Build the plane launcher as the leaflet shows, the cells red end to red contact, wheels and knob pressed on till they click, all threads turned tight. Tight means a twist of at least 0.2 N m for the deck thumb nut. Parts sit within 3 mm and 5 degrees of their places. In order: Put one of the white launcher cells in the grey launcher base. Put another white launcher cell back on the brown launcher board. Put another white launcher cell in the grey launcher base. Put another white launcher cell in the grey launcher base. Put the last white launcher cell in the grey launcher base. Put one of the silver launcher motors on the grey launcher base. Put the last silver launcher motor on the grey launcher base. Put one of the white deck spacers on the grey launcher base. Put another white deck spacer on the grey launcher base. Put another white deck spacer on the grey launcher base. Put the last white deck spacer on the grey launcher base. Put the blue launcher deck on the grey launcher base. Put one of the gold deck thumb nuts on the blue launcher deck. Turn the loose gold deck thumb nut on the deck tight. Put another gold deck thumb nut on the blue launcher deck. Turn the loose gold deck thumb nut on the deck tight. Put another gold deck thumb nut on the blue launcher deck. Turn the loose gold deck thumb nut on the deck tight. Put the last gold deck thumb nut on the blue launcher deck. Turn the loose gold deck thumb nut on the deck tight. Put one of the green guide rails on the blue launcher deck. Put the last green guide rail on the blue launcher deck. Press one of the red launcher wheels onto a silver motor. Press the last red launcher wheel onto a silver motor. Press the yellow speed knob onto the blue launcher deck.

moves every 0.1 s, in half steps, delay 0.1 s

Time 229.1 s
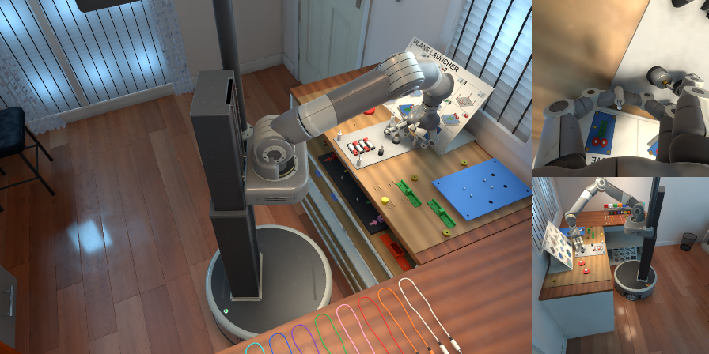C549 R632781530496600505431494572010t500481657i530608670m500514659r470598675e577656467

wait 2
R500502500t500503499m500494498
Rt500501499m500498499
Rt500499500m500501500
R500496500t500498500m500502500
R500478500t500496500m500503500
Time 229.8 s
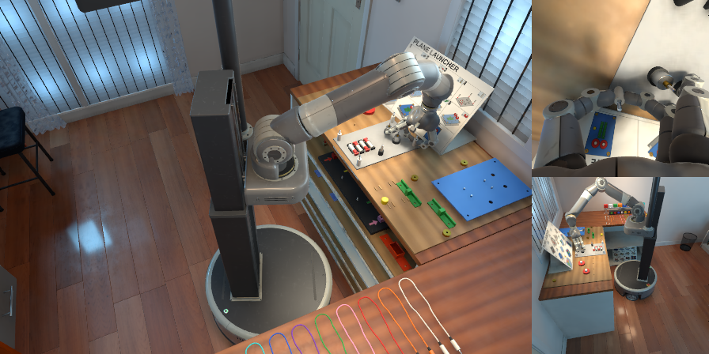C549 R632781530496600505431494572011t500480657i530608670m500515660r470598675e577657467

R499458496500504500500t500495500m500504500
R494448474500522500500t500489501i500508494m500511500r500513492
R487454451500544500500t500493500i500507495r500515491
R484470435499558498500i500513490m500508500r500516490
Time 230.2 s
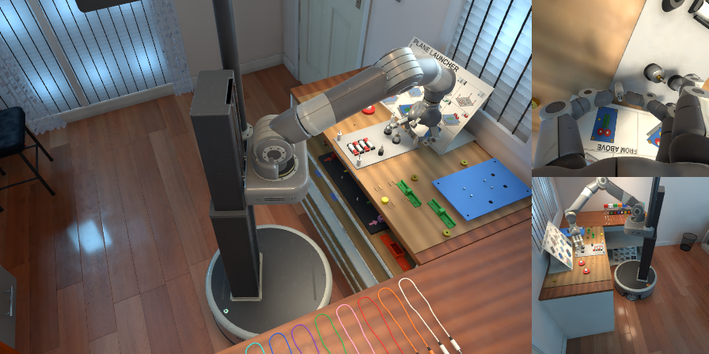C549 R631773527497600505436494577021t500475657i530608670m500519660r470600674e574651465

R482484426497566500500r500514490
R482494423498568501500i500506495r500511491
R483498422500568500500t500500501i500505495r500508493
R483500422500570500500t500500501i500505496r500505495
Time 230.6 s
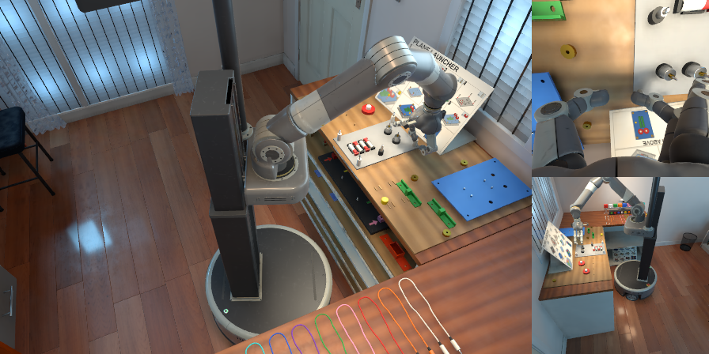C549 R628769512500600505480495598033t500470657i530620661m500527660r470619662e566640459

R483500425498568501500i500505496
R489502428498568501500r500502498
R495502433498568501500i500504496
R502502441500568503500
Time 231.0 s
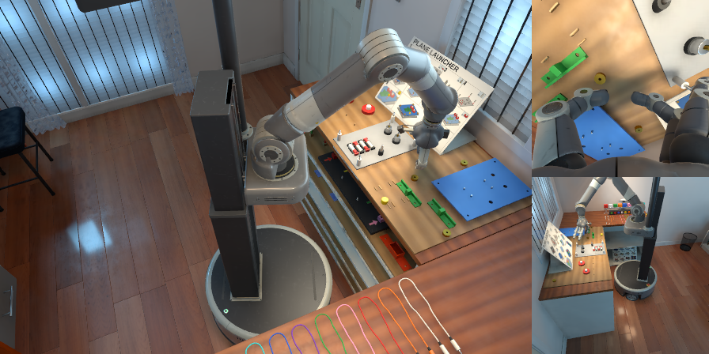C549 R624769495503600504533495594034t500470658i530622659m500527660r470624657e559633456

R510502447498568501500e496496495
R518504450498568501500
R523504454498568501500
R531502460498568501500
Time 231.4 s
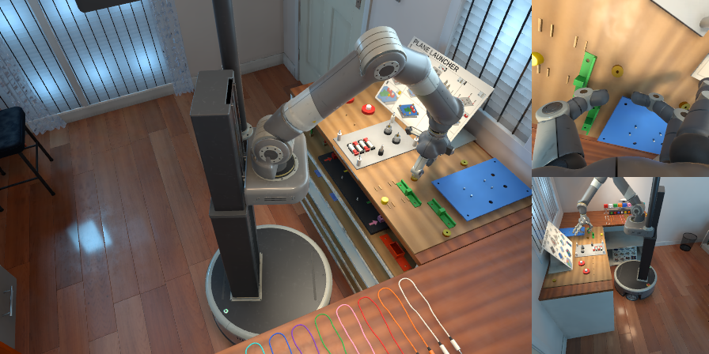C549 R627770482503600502577496563034t500470658i530624657m500527660r470624657e558632455

R541502468498566501500
R548502472500566500500
R554502477500568500500
R562502484500568500500
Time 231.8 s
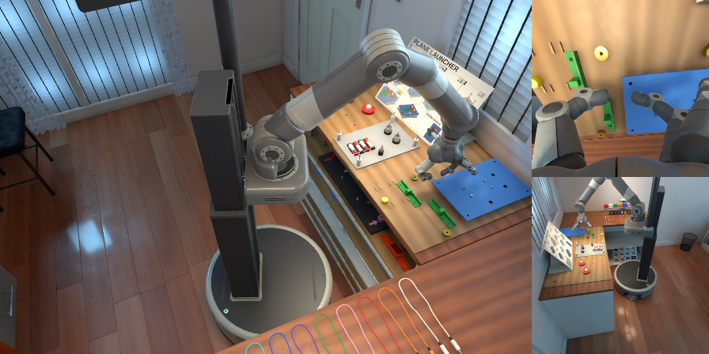C549 R635770474502600500599498516034t500470658i530624657m500527660r470624657e561636458

R569502488500566500500
R574502492500566500500
R577504495500568500500
R580506498500568500500
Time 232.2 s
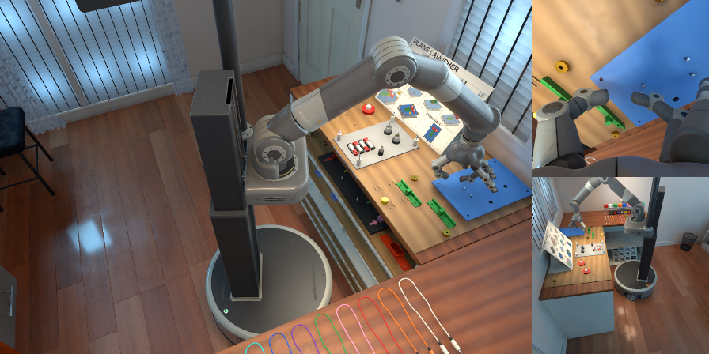C549 R650771471501600499593499463034t500470658i530624657m500527660r470624657e569644463

R581506496500568500500
R580508495500568500500
R575510496500564497500
R558516497500550497500
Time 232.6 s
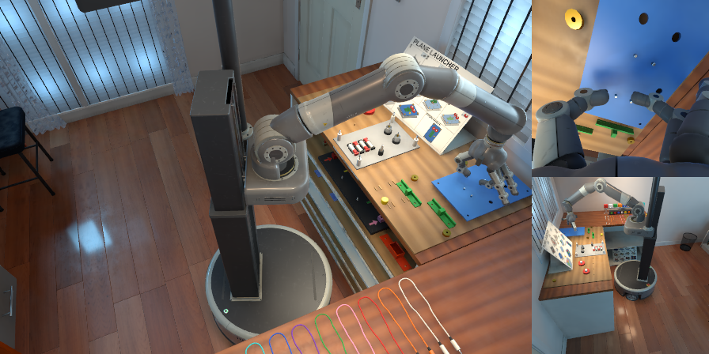C549 R668772470499600499560500420034t500470658i530624657m500527660r470624657e579661468

R537518497500534497500
R516516497500516497500
R502510496
hold
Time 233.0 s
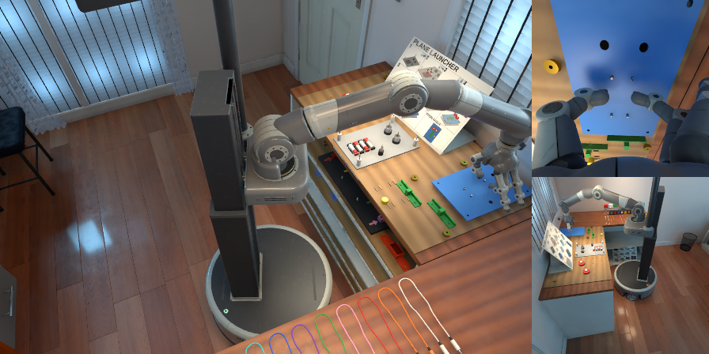C549 R677776470500600499536500407034t500470658i530624657m500527660r470624657e584673469

hold
hold
Rt500496503m500504503
Rt500476512i500499501m500525512r500499501
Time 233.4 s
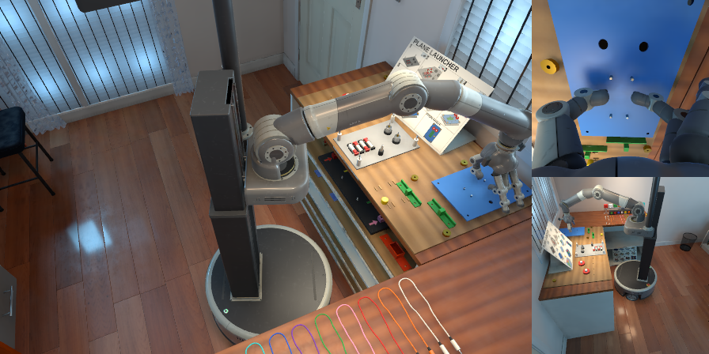C549 R677776469500600499536499407034t500470658i530624657m500527660r470624657e584672469

Rt500445512i500496502m500558513r500497502
Rt500426501i500495503m500573503r500495503
Rt500433490i500495502m500563491r500495502
Rt500456486m500537488
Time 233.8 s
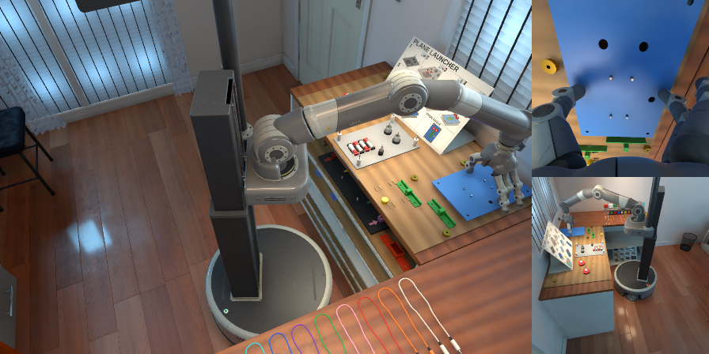C549 R677776469500600499536499407150t500416671i530620660m500589673r470620660e584672469

Rm500520490
Rt500488492m500510494
hold
hold
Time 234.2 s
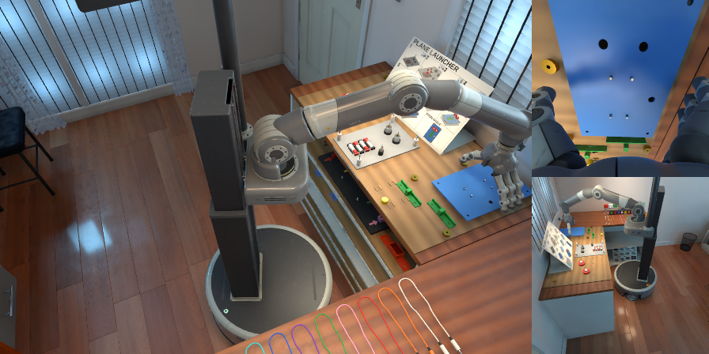C549 R677776469500600499536499407152t500384658i530617661m500617661r470617661e584672469

hold
hold
hold
R497514497
R496528495501500502500
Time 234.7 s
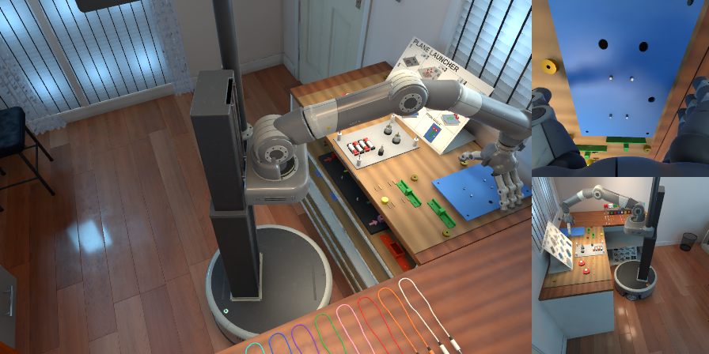C549 R677777469501600499536499407152t500380655i530617661m500618660r470617661e584672469

R497532497
R499526498
R498516501
R500510500
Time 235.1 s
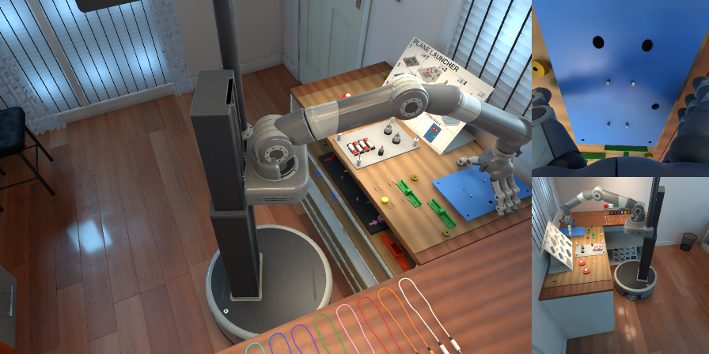C549 R676783469500600500536500407152t500380655i530617661m500618660r470617661e585675469

hold
hold
hold
Rt500509508i500491506m500491506r500491506
Rt500512511i500487509m500487509r500487509
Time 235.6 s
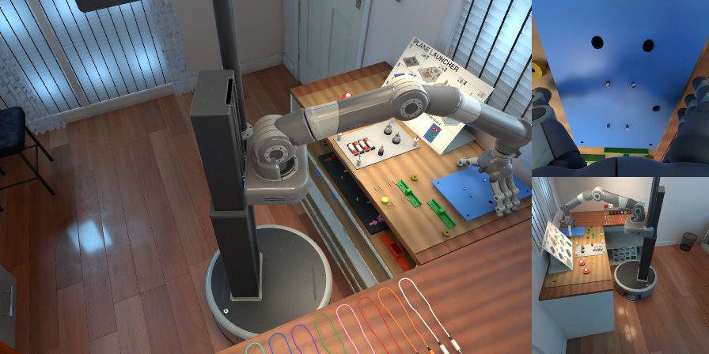C549 R676784469500600500536500407152t500380655i530617661m500618660r470617661e585676468

hold
Rt500512509i500491506m500491505r500491506
Rt500514509i500496502m500492505r500493504
Rt500503502m500497501r500497501
